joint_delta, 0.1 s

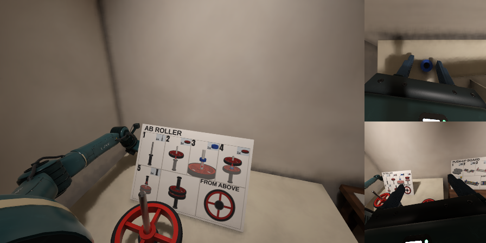R joints 14 63 69 142 -70 89 20, 273 -303 474, 85 47 -22, 49 -87 2, 110. L joints 41 60 -35 55 -104 51 -18, 575 591 47, 58 1 -81, 2 -100 0, 56. Torso joints 345. Base. Head 33 25. Camera 107 50 546, 76 49 -42, 54 -84 0

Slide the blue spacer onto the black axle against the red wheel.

L481497497510497481512500 B500500500
